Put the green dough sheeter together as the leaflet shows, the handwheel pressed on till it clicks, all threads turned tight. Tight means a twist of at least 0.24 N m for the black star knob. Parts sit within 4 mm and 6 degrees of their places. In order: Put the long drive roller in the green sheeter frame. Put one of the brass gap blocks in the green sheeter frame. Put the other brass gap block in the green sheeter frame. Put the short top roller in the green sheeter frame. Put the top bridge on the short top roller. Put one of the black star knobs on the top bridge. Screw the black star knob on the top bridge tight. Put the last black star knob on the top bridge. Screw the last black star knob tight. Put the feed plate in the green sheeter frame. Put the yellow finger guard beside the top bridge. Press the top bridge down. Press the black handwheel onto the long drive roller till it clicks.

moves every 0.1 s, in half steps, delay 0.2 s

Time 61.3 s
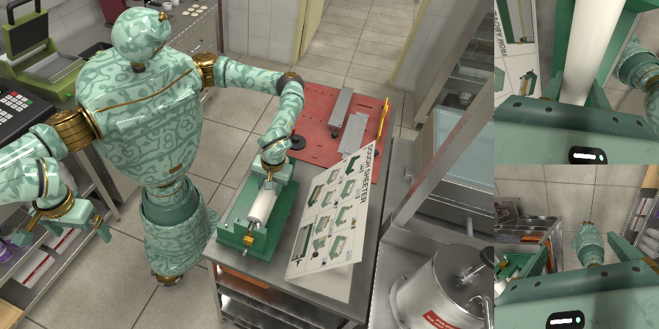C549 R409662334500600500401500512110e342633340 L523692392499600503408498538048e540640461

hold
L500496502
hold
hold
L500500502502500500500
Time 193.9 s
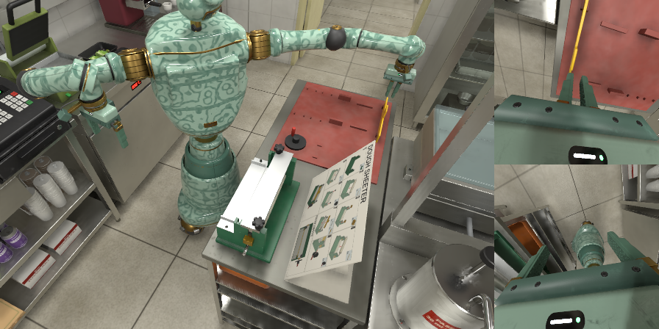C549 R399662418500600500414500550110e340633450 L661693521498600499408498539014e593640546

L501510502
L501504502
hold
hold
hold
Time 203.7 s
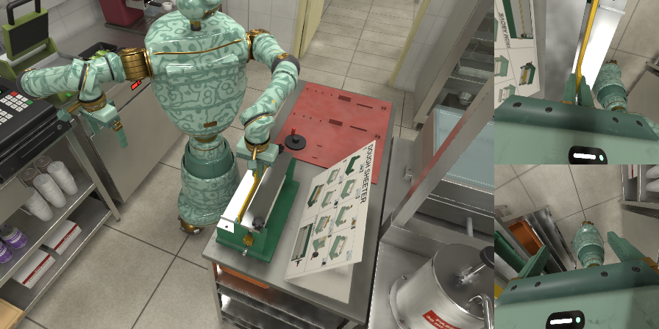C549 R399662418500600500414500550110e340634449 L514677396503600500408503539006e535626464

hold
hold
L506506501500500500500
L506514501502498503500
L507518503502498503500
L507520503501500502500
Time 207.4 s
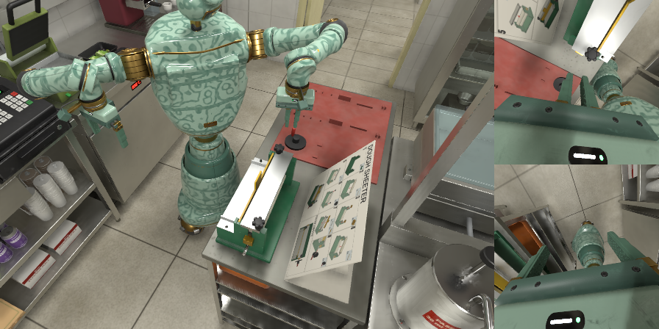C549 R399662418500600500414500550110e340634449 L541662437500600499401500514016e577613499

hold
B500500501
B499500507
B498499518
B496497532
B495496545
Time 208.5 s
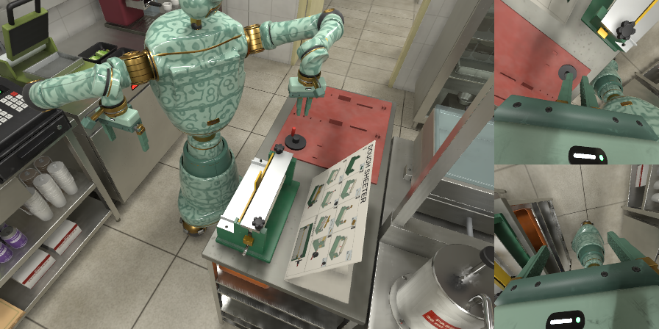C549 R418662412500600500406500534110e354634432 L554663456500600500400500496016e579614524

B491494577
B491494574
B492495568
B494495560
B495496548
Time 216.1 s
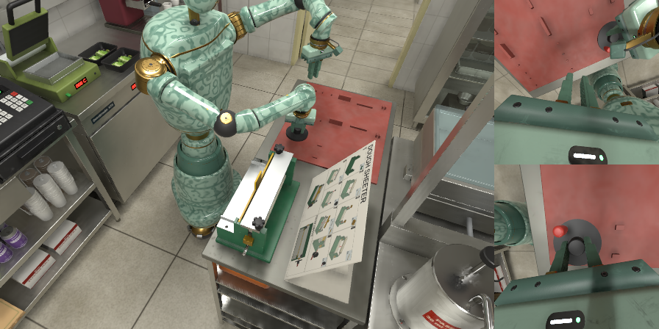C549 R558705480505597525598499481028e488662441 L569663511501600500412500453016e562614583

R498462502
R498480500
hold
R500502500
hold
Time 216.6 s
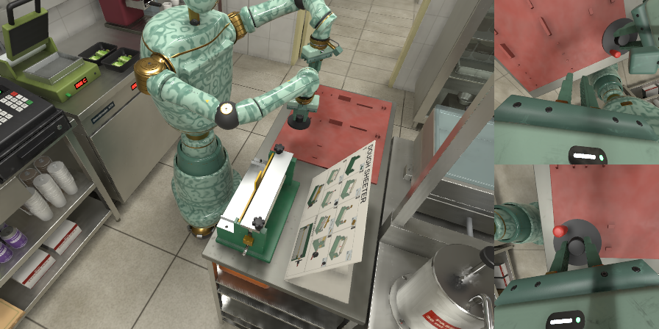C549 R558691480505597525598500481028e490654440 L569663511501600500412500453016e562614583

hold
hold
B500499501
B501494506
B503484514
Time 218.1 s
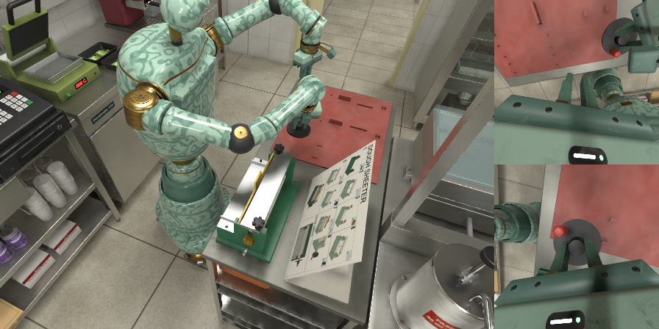C549 R556692468498597525600500509028e500654413 L559663500501600500428500431016e535614569

B510455538
B508465530
B505476520
B502489509
hold
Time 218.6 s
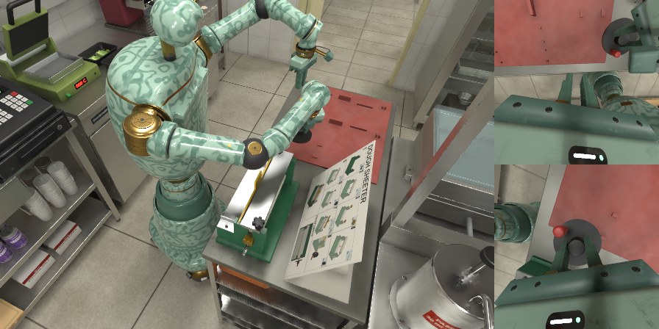C549 R557692462495597525598500522028e510654398 L555663494501600500437501422016e520614558

hold
hold
hold
hold
hold
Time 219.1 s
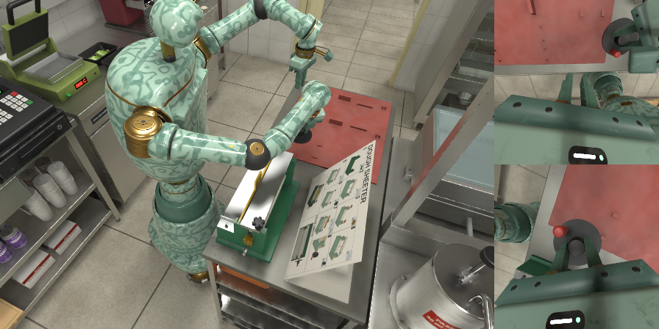C549 R557692461494597525597500523028e511654397 L554663494500600500439500421016e518614556

E499500
E488500
E463500
E430500
E397500
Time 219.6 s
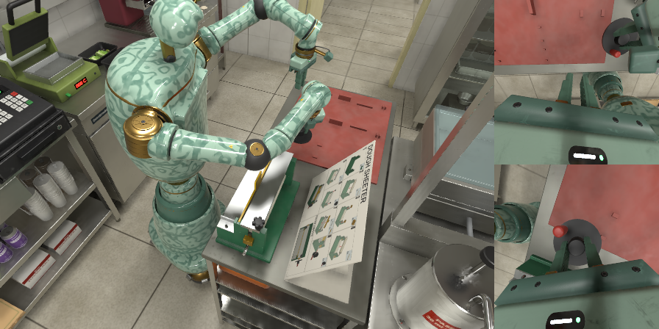C549 R557692461494597525597500523028e511654396 L554663494500600500439500421016e519614556

E371500
E355500
E352500
E361500
E381500
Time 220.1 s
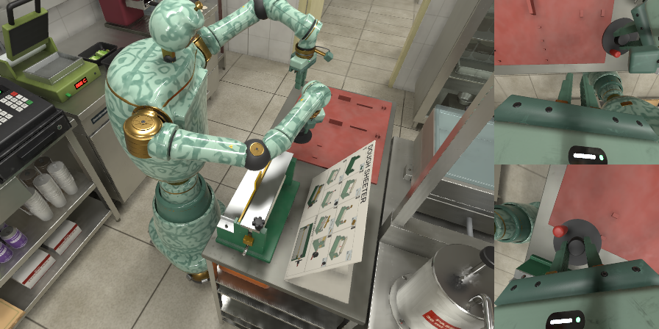C549 R557692461494597525597500523028e511654396 L554663494500600500439500421016e519614556

E411500
hold
hold
hold
hold
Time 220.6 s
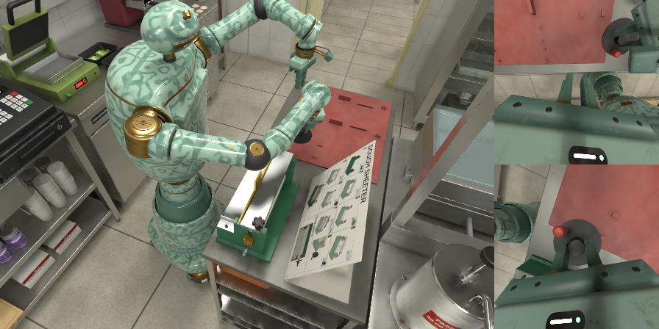C549 R557692461494597525597500523028e511654396 L554663494500600500439500421016e519614556

hold
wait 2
R499484496
R499466490
R501444470
R503430448
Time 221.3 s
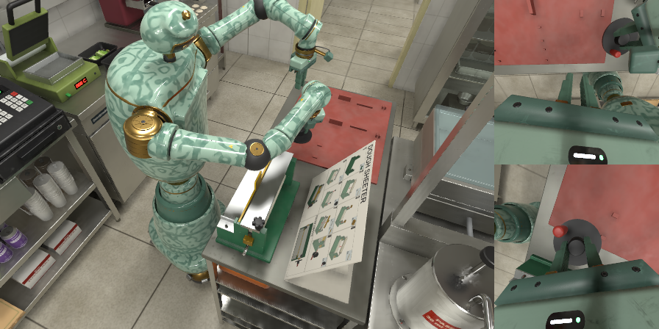C549 R557691461494597525597500523028e511654396 L554663494500600500439500421016e519614556

R502428425
R498436415
R495446405
R491454400
R487462395
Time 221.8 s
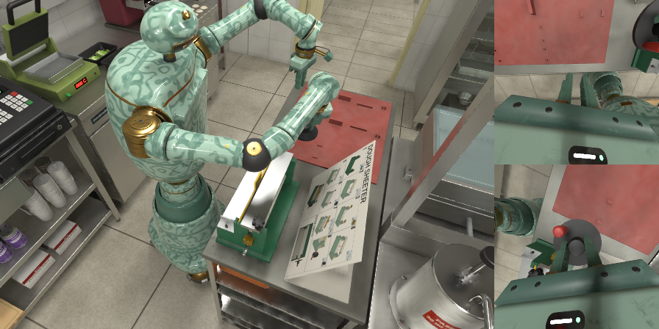C549 R557675446495597525597499523028e510643385 L554663494500600500439500421016e519614557

R485468392
R480476393
R477482393
R474488396e456498433
R470494394497498500500
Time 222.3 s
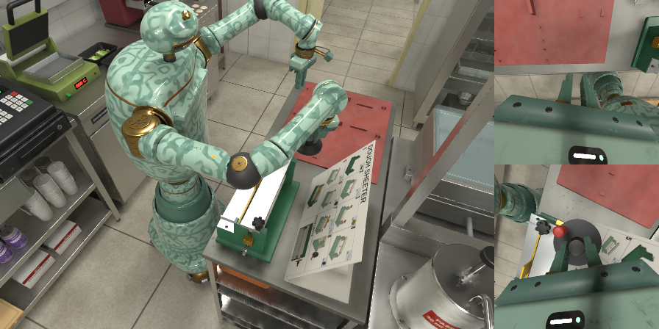C549 R555666422495597525597499523028e502637365 L554663494500600500439500421016e518614557

R469500392496494498500
R467502394492488494500
R466508392484476487500
R465512391479462481500
R463516392478454474500
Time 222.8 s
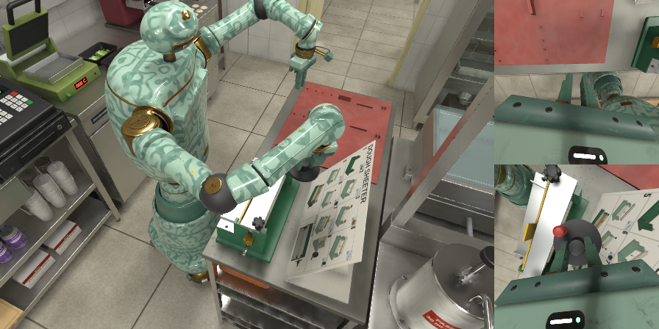C549 R547664391496597523596498527028e489636348 L554663494500600500439500421016e518614557

R463520395477450470500
R461522399477446464500
R461524402482442460500
R459528409487442456500
R458532410490440454500
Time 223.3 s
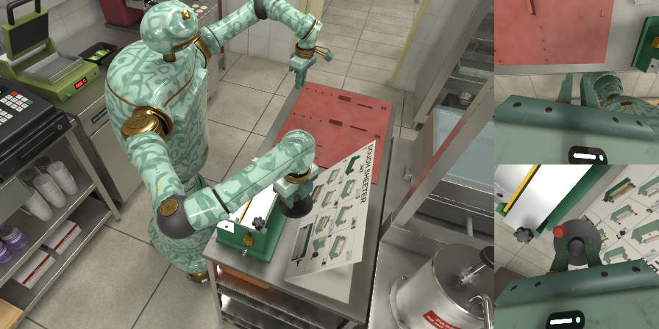C549 R538669363515599505574485566028e466637332 L554663494500600500439500421016e519614557

R456532417495438454500
R455534425502436453500
R451538434508438454500
R450538438513442457500
R450540441518444459500
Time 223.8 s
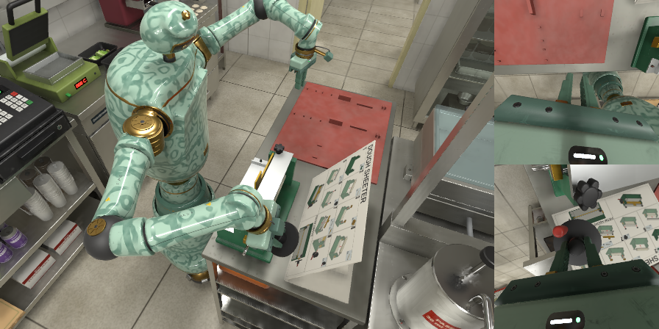C549 R528677342545588514525472593028e429642325 L554663494500600500439500421016e518614557

R448544445520446462500
R442552450523444462500
R435558458527444464500
R434564472528446468500
R438570489529448473500
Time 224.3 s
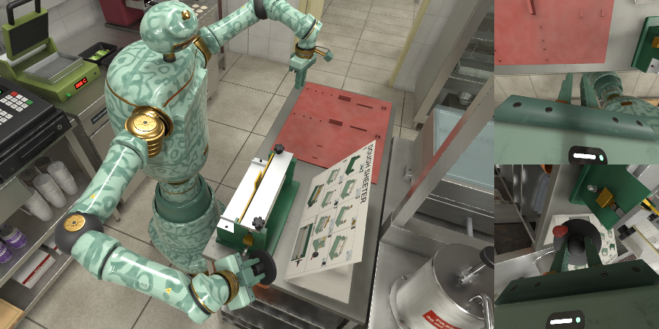C549 R512690326556560557458460582028e418642326 L554663494501600500439500421016e519614557

R455562518527456480500
R478548548524464485500
R495530565519470492500
R509514566515478496500
R513502552507488496500
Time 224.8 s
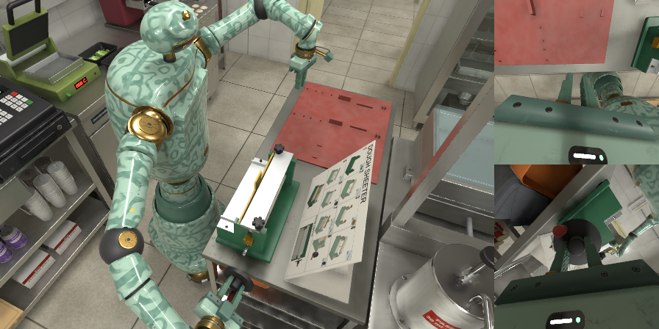C549 R499706325536531588422459547028e438654325 L554663494501600500439501421016e519614557

R511498538503494497500
R507498520
R505500512
hold
R500498503
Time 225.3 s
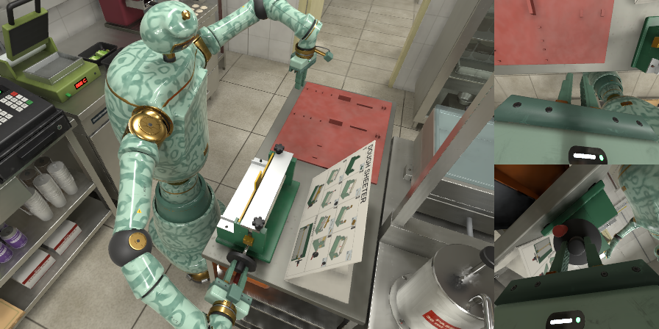C549 R501708337527524593416458535028e440656326 L554663494501600500439501421016e519614556

hold
hold
hold
R498500504
R496500508
R496500511501502502500
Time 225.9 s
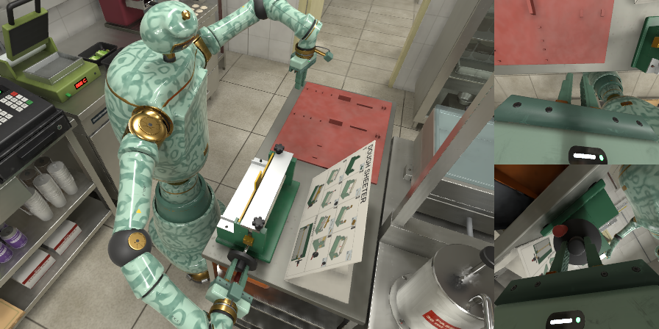C549 R502708338527524593416458535028e440656326 L554663494500600500439501421016e519614556

R499500511
R501500510
R502500509
R502498509
R503498510
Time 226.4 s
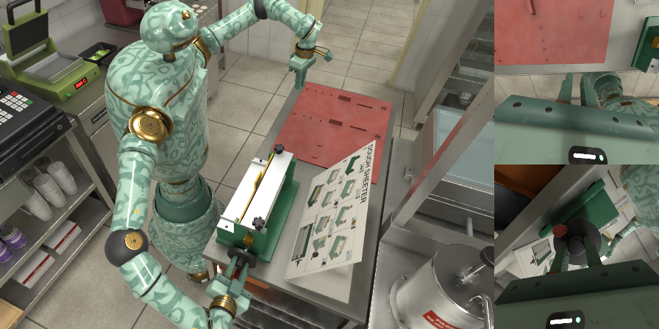C549 R502708340527524593417458535028e439655326 L554663494500600500439501421016e519614556

R503498510
R503498510
R502498509
R501498507
R501498504
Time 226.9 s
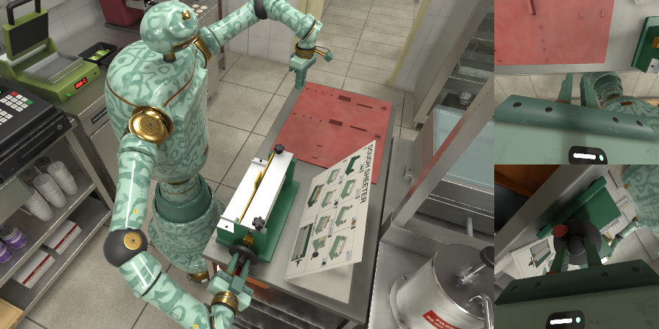C549 R503708343527524593417458535028e438655326 L554663494500600500439501421016e519614556

hold
hold
hold
R500498506e500492500
R502498512
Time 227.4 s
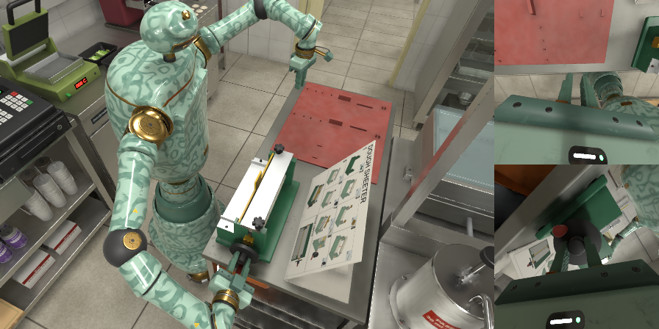C549 R503708344527524593417458535028e438655326 L554663494500600500439500421016e519614556

R504498515
R506498516
R504498517
R507498520
R509498526
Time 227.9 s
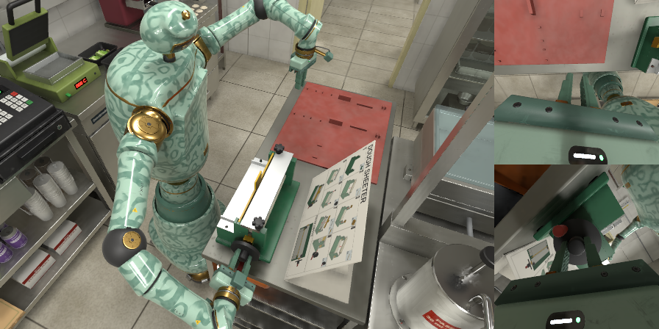C549 R504708346528524593417458536028e438654325 L554663493501600500439501421016e519614556

R509498529
R509498529
R508498528
R507498523
R504498517
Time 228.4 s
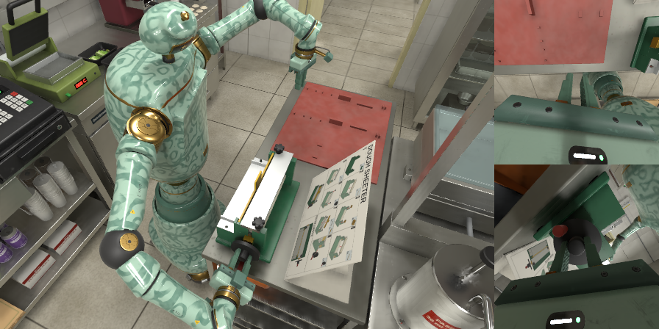C549 R504708346528524593417458536028e437653325 L554663493501600501438501421016e519614556

R502498512
R500498506
hold
hold
hold
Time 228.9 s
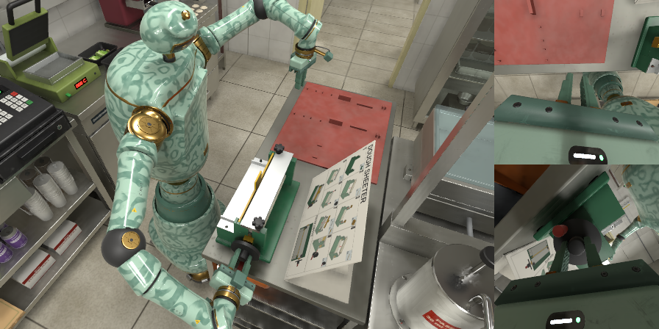C549 R504708346528524593417458536028e438654325 L554663494501600500439501421016e518614557

R500498503
R499498498
R496498495
R496498493
R495498491
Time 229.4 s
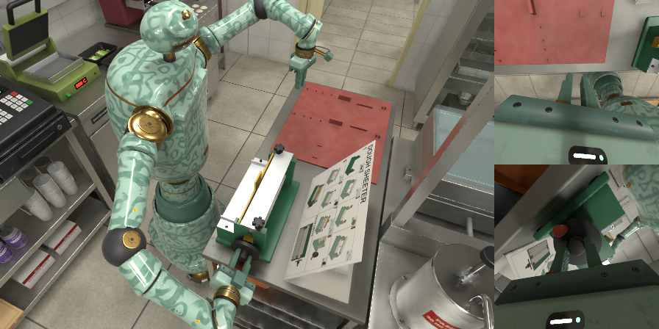C549 R504708346528524593417458536028e438654326 L554663494500600500439500421016e518614557

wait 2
R496498495500498500519
R497498497
R497498500
R501498504
R499498498
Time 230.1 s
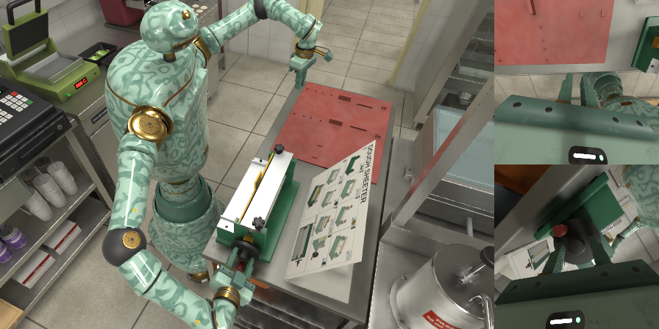C549 R504708345528524593417457536047e438654325 L554663494501600500439501421016e519614556

R494498487
R487496469
R482494455
R479490442
R479486439
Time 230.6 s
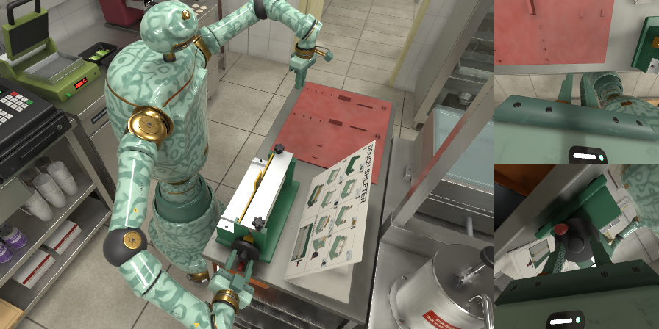C549 R503708342527524593417457535047e438654326 L554663494501600500439500421016e519614556

R484472453
R489460475
R495462491
R499474498
R498486501
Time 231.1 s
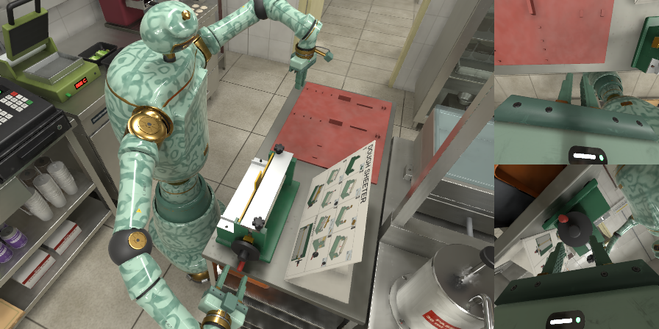C549 R498702330527524593417457535047e440655326 L554663494500600500439501421016e519614556

hold
hold
R500500500
hold
hold
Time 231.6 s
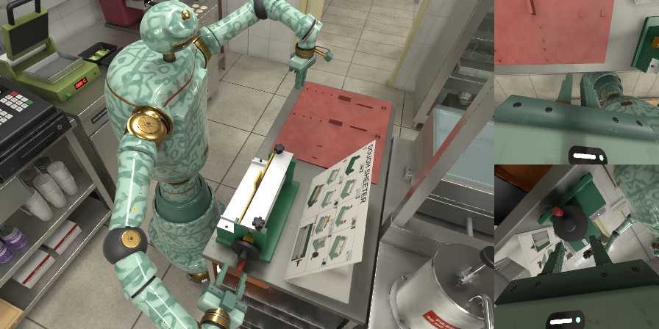C549 R498699330527524593417457535047e439653325 L554663494500600500439500421016e519614556

hold
hold
hold
hold
hold
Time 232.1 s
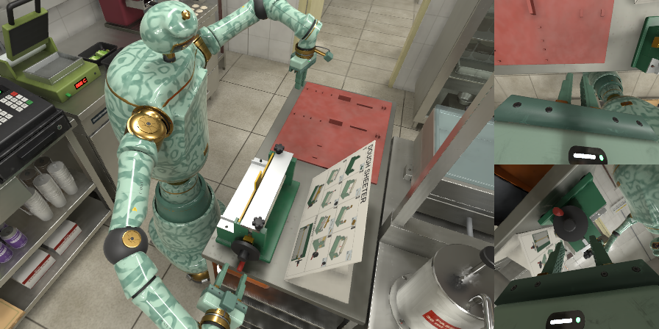C549 R498699329527524593417457535047e439653325 L554663494501600500439501421016e519614556

hold
hold
hold
hold
hold
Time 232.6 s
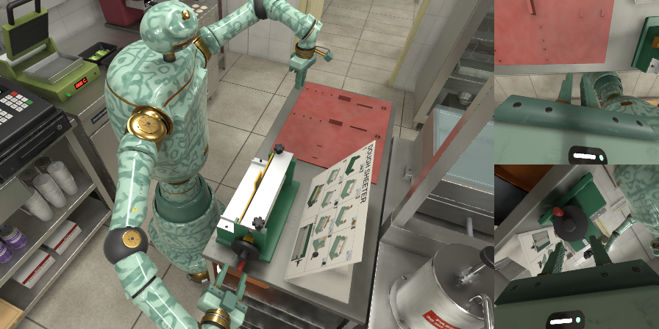C549 R498699329527524593417457535047e439653325 L554663494501600500439501421016e519614556

done
